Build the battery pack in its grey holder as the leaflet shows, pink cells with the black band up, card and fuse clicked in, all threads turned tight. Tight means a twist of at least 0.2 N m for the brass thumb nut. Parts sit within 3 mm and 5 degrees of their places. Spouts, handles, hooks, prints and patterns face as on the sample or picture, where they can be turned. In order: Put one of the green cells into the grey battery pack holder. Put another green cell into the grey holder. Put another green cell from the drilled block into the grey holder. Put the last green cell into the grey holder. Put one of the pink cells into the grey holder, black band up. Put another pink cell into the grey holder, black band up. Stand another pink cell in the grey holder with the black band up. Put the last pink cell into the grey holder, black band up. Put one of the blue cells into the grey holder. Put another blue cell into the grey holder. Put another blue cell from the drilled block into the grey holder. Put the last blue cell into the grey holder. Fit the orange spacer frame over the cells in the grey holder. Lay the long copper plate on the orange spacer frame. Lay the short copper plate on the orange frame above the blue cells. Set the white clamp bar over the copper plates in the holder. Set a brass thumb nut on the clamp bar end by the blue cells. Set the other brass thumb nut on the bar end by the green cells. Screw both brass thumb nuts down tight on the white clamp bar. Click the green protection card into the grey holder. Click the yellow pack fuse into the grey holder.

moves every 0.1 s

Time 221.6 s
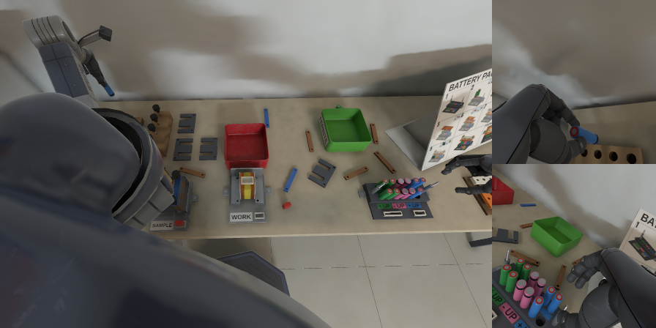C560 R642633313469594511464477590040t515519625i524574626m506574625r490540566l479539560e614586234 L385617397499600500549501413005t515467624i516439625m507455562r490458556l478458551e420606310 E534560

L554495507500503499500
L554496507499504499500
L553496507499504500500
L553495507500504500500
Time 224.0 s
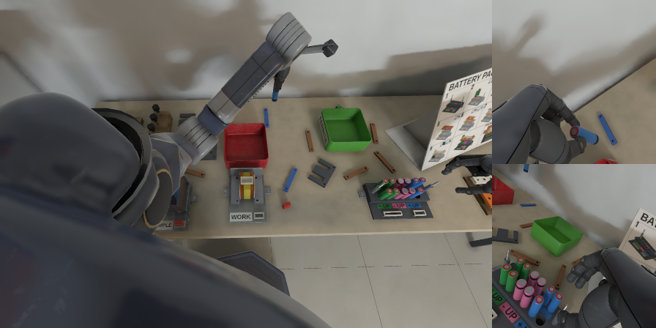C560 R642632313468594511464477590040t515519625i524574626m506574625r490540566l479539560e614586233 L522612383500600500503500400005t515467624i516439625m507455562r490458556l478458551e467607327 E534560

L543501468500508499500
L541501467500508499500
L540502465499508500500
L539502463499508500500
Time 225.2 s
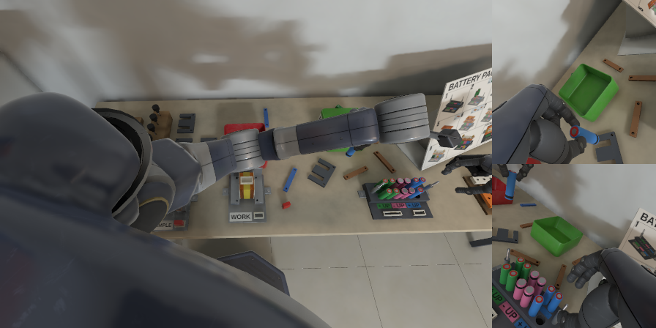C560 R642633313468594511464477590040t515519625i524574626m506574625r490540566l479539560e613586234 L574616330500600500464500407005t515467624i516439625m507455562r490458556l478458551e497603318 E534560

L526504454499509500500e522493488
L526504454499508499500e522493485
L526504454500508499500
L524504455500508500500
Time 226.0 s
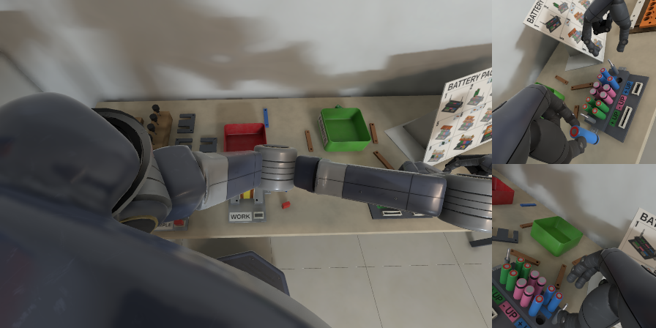C560 R641633313468594512464477590040t515519625i524574626m506574625r490540566l479539560e613586234 L594621297500600500445500417005t515467624i516439625m507455562r490458556l478458551e512599305 E534560

hold
hold
hold
hold
hold
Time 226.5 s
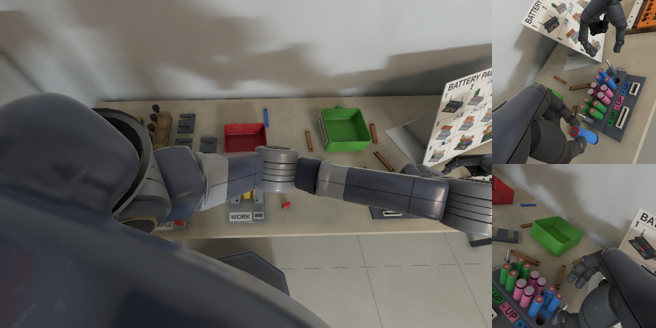C560 R642633313468594511464477590040t515519625i524574626m506574625r490540566l479539560e613586234 L595621296500600500445500417005t515467624i516439625m507455562r490458556l478458551e513599304 E534560

L497499500
L497500501
hold
hold
hold
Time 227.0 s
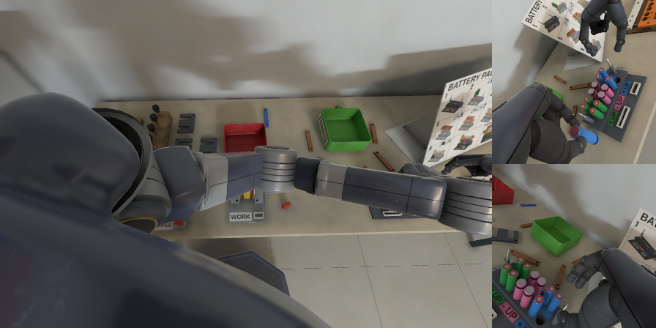C560 R642633313468594511464477590040t515519625i524574626m506574625r490540566l479539560e613586234 L594622296500600500445500417005t515467624i516439625m507455562r490458556l478458551e513599305 E534560

R498497499 L498497499
R498490499e500490502 L498490499e501489502
R498482499e500482503 L498483500e501481502
R498480499e500478503 L498480500e500479501
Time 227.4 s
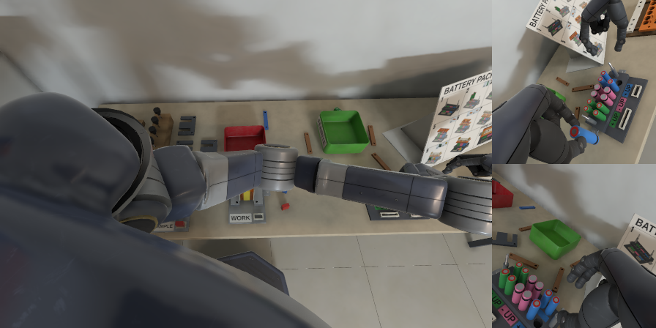C560 R642632313468594512464477590040t515519625i524574626m506574625r490540566l479539560e613587234 L594621296500600500445500417005t515467624i516439625m507455562r490458556l478458551e512600305 E534560

R497485499e500482503 L498484499e500484499
R498491499e500490503 L499491499e500491499
L499498500
hold
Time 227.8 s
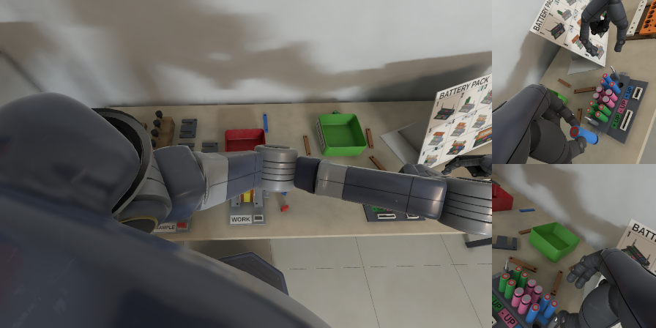C560 R642633313468594511464477590040t515519625i524574626m506574625r490540566l479539560e613586234 L594622296500600500445500417005t515467624i516439625m507455562r490458556l478458551e513599305 E534560

hold
hold
hold
B502495503
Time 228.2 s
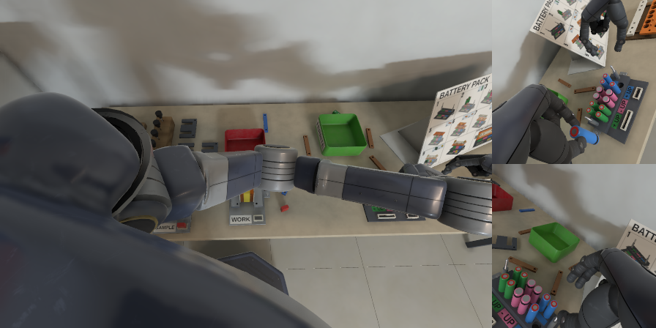C560 R642633313468594511464477590040t515519625i524574626m506574625r490540566l479539560e613586234 L594621296500600500445500417005t515467624i516439625m507455562r490458556l478458551e512599305 E534560

B508486508
B515474514
B521464519
R504503500 B525456523
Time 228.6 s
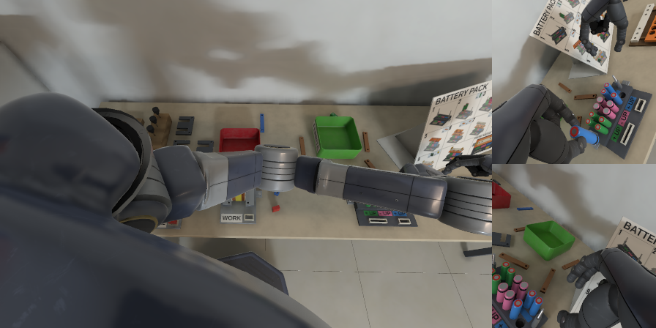C560 R642632313469594511464477590040t515519625i524574626m506574625r490540566l479539560e612586233 L595621296501600500445500417005t515467624i516439625m507455562r490458556l478458551e512599305 E534560

B528451525
B530449527
B530450527
B527453525
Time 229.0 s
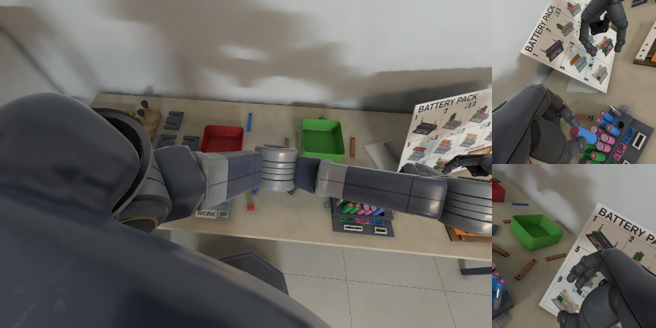C560 R641633313468594512464477590040t515519625i524574626m506574625r490540566l479539560e609586233 L594622296500600500445500417005t515467624i516439625m507455562r490458556l478458551e510599305 E534560

B523459522
B519468518
B513478512
B506490505
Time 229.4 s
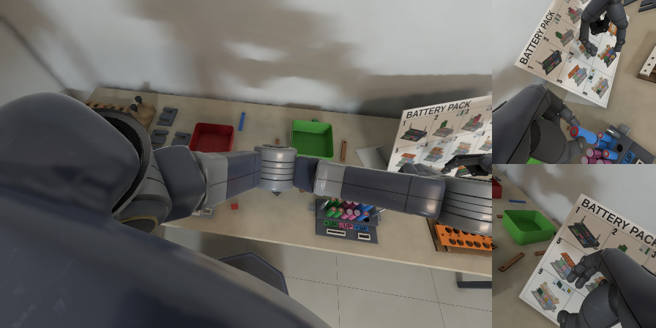C560 R640633313468594511464477590040t515519625i524574626m506574625r490540566l479539560e610587233 L593622296500600500445500417005t515467624i516439625m507455562r490458556l478458551e510599305 E534560

hold
hold
hold
hold
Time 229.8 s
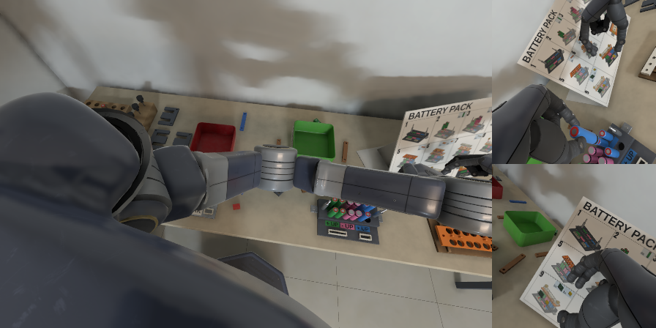C560 R642632313469594511464477590040t515519625i524574626m506574625r490540566l479539560e614587233 L594621296501600500445501417005t515467624i516439625m507455562r490458556l478458551e513599305 E534560

hold
hold
hold
hold
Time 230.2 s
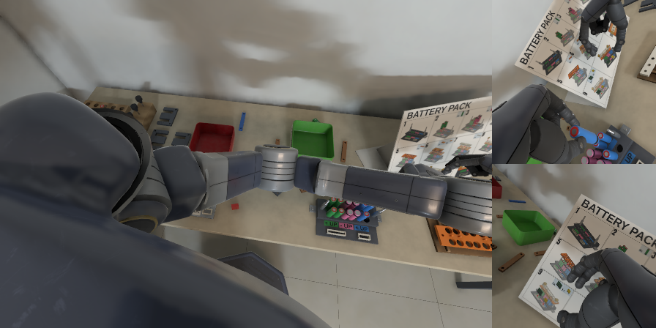C560 R641633313468594512464477590040t515519625i524574626m506574625r490540566l479539560e613586234 L594622296500600500445500417005t515467624i516439625m507455562r490458556l478458551e512599305 E534560

hold
hold
E490501
E470504
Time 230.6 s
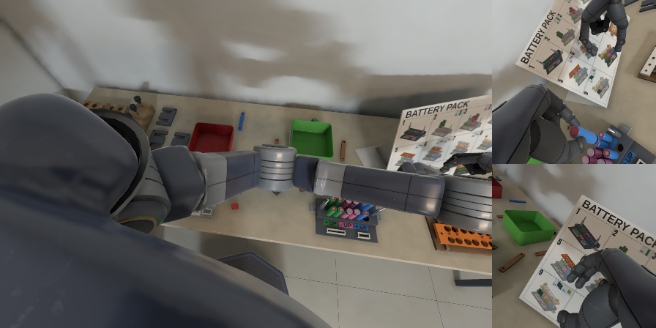C560 R640633316468594511462477590040t515519625i524574626m506574625r490540566l479539560e613586236 L593621298500600500446500416005t515467624i516439625m507455562r490458556l478458551e511599305 E532561

E454506
E454506
E469504
hold
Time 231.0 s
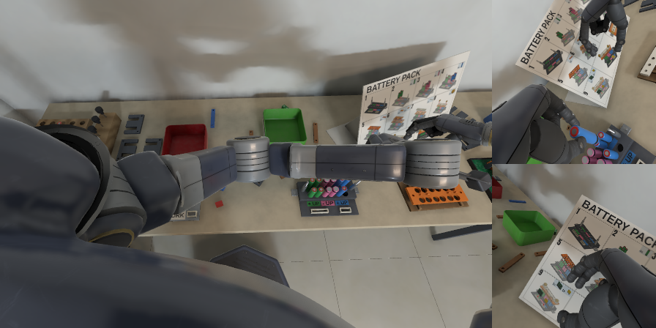C562 R624632340467594505447477582040t515519625i524574626m506574625r490540566l479539560e611586256 L580621314500600500462500408005t515467624i516439625m507455562r490458556l478458551e499598307 E522562

hold
hold
hold
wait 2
L500510499
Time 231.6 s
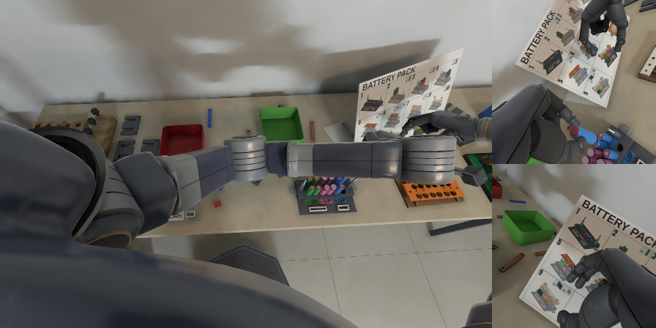C562 R622632341467594505446477581040t515519625i524574626m506574625r490540566l479539560e611586258 L580621315500600500463500407005t515467624i516439625m507455562r490458556l478458551e498598307 E522562

L501523499
L501537499
L500546500500501500500
L498550500
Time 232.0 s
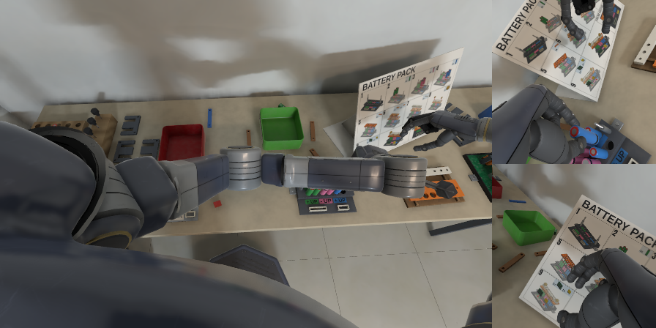C562 R622632341467594505446477581040t515519625i524574626m506574625r490540566l479539560e611586258 L580639315500600500462500407005t515467624i516439625m507455562r490458556l478458551e495604304 E522562

L497547501
L497535500e494507496
L497521500
L498510500
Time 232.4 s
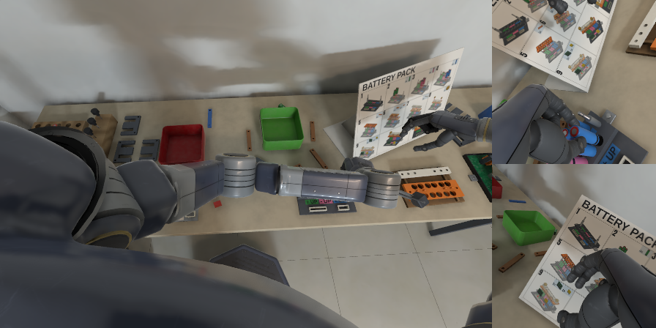C562 R622632341467594505446477581040t515519625i524574626m506574625r490540566l479539560e611586258 L580653315500600500462500407005t515467624i516439625m507455562r490458556l478458551e491608302 E522562

hold
hold
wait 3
L499498500
hold
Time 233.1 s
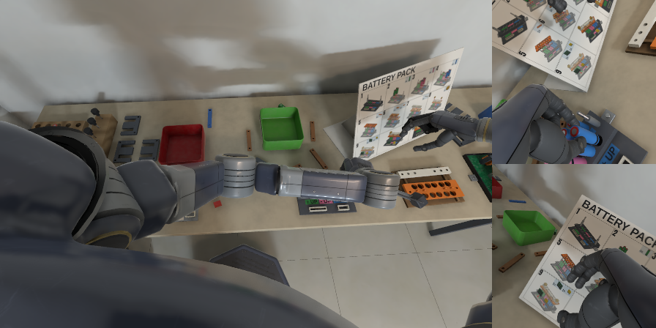C562 R622632341467594505446477581040t515519625i524574626m506574625r490540566l479539560e611586258 L580653315500600500462500407005t515467624i516439625m507455562r490458556l478458551e491608302 E522562

L499499499
hold
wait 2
L499501499
L499503498
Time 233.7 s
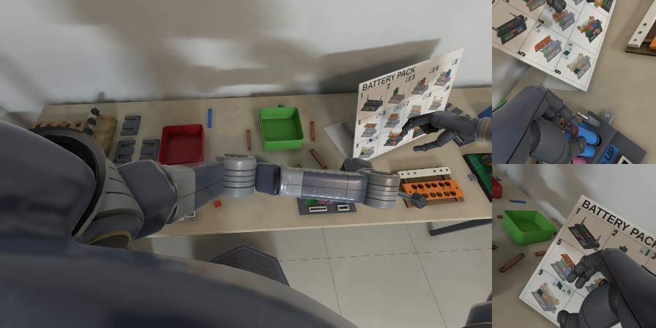C562 R622632341467594505446477581040t515519625i524574626m506574625r490540566l479539560e611586258 L580654315500600500462500407005t515467624i516439625m507455562r490458556l478458551e491608301 E522562

L498504498
L498505499
L498505500
L499504499
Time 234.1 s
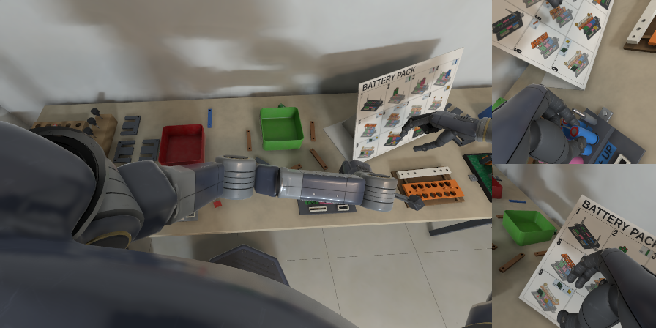C562 R622632341467594505446477581040t515519625i524574626m506574625r490540566l479539560e611586258 L580656315500600500462500407005t515467624i516439625m507455562r490458556l478458551e491609301 E522562

L499504499
L499505500t503487497r500499499
L498505500
L498504499
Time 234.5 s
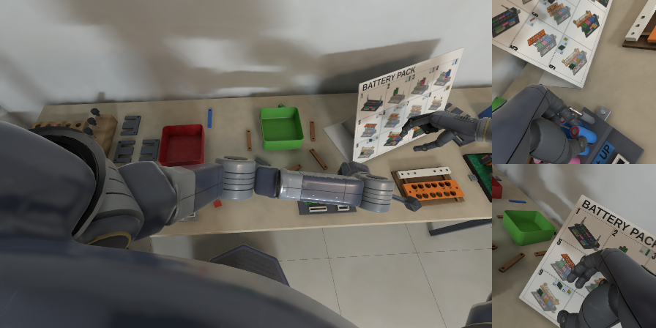C562 R622632341467594505446477581040t515519625i524574626m506574625r490540566l479539560e611586258 L580659315500600500462500407005t517467624i516439625m507455562r490457556l478458551e491609300 E522562

hold
hold
R504500494500503498500t500496500i500503500m500504500 Lt500491497i501510497
R511502489499506496500t500488500i500512500m500512500 Lt500497499i500503499
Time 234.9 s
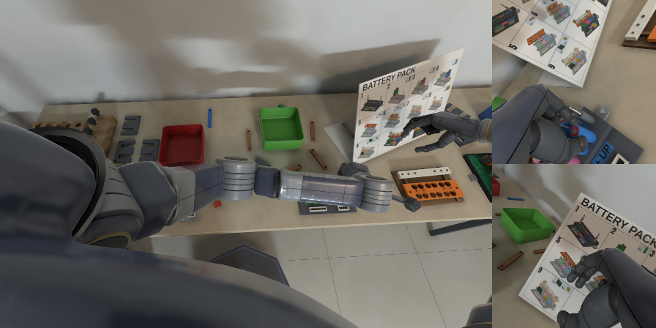C562 R623633340468595505447478582041t515519625i524575626m506575625r490540566l479539560e611587256 L580659315500600500462500407005t517467624i516439625m507455562r490457556l478458551e491609300 E522562

R519505482499509494500t500488500m500512500 L499499499t500501500i500499500
R525507478498512492500 L499497499t500502500i500498500
R529507475497514491500 L498488499t500503500i500497500
R529507475497515491500 L496477499
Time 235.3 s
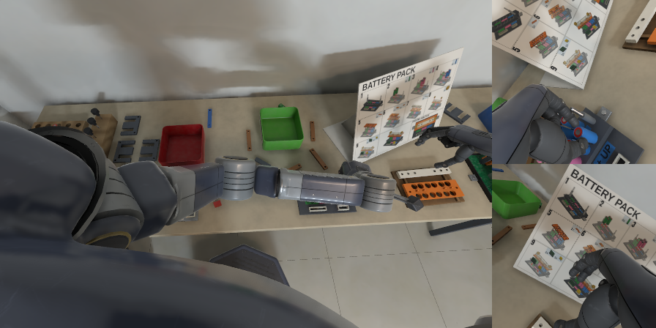C562 R637636330481598507463487592064t515507625i524586626m506586625r490540566l479539560e613592244 L580656315500600500462500407009t516469624i515436625m507455562r490457556l478458551e491609301 E522562

R529508475497515491500e503506473 L489472497t500502500m500500501r500500501
R529508475496514491500e503503476 L478473494t500502500m500501505r500501502l501502503
R529512476495514492500e501503481 L464483491501500499500t499501500m500501506r500502506l500502505
R527517478496513493500e499504486 L452494489t499501500m500503506r500501504l500501504
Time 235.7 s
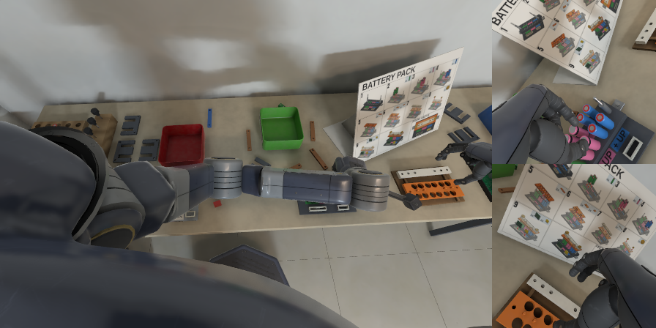C562 R649641321493600504481495598064t515507625i524586626m506586625r490540566l479539560e614594233 L571646313501600501462501407011t516471624i515435625m507456566r490458558l479460553e484612302 E522562

R520525483497510494500 L445498492501500498500m500501506r500503504l500501502e451525491
R512531488497506496500 L443498496501501496500m500500505r500502504l500500502e445525483
R505526494498503498500 L447497501502501495500
R501517499 L452496504502500494500m500500502
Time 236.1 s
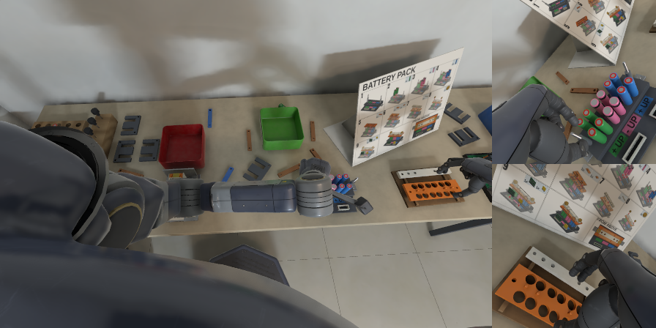C562 R656653315499600500491500600064t515507625i524586626m506586625r490540566l479539560e612597231 L546645312508600503462506408011t516471624i515435625m507457572r490461564l478461557e461624294 E522562

R499510500 L458496505502500494500m499500502r500500502l500500502
L468496506502501495500r500499501
L476495506502501495500r500499501
L477495507502500495500r500499501l501500501e504496417
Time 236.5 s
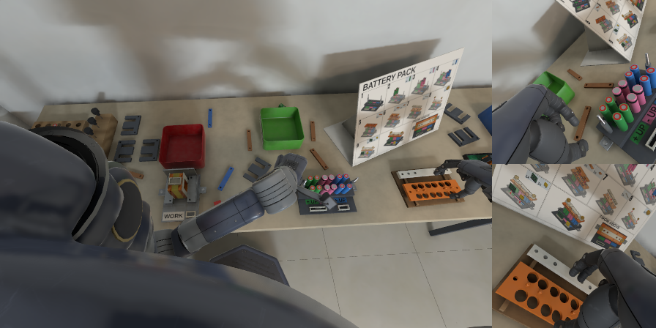C562 R657655315500600500491500600064t515507625i524586626m506586625r490540566l479539560e612598232 L534643315517598505462511408011t516471624i515435625m506457574r490460565l478461559e449630262 E522562

L473496509503500495500e506488429
L465497513503501493500e503483438
L458495518504501491500
L464494516504501492500
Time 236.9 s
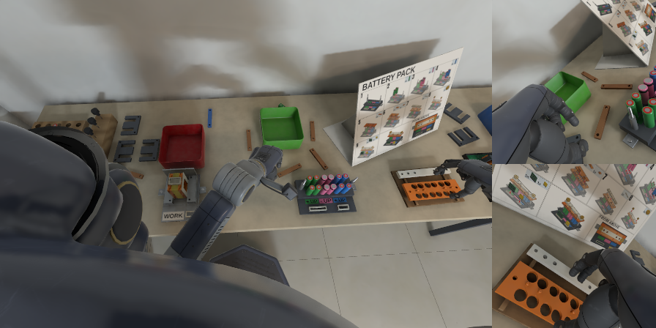C562 R656655316500600500491500600064t515507625i524586626m506586625r490540566l479539560e612598232 L521641321527596509462519409011t516471624i515435625m506457574r490460566l479461559e450623235 E522562

L476496511503501495500
L488499506
L496499502500500499500
hold
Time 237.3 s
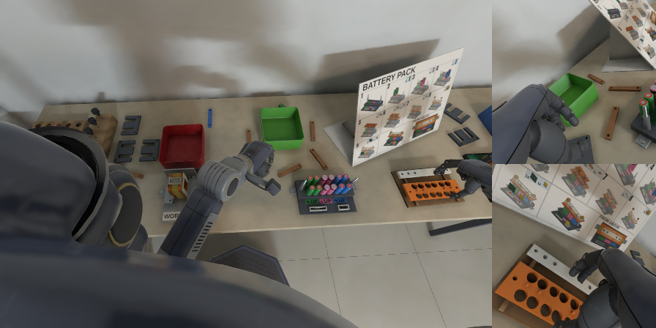C562 R657655316500600500491500600064t515507625i524586626m506586625r490540566l479539560e612598232 L515640324532594510462523410011t516471624i515435625m506457574r490460566l479461559e450621231 E522562

hold
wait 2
L499501499
R498498500
hold
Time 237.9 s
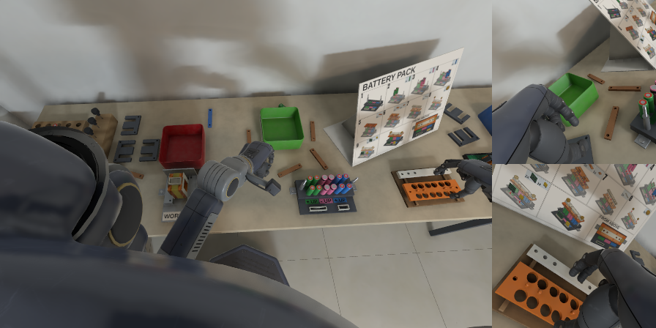C562 R656655316500600500491500600064t515507625i524586626m506586625r490540566l479539560e612598232 L515640324532594510462523410011t516471624i515435625m506457574r490460566l479461559e450621231 E522562

hold
hold
R499508499
R499517499
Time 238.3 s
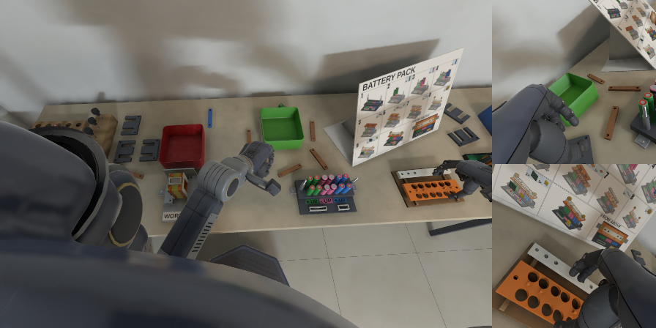C562 R657658316500600500491500600064t515507625i524586626m506586625r490540566l479539560e612598232 L515640324532594510462523410011t516471624i515435625m506457574r490460566l479461559e450621231 E522562

R499522500
R499523500t500504500i500497500m500496500
R500520499500501499500t500505500i500496500m500495500 L498500500
R500516499m500495500
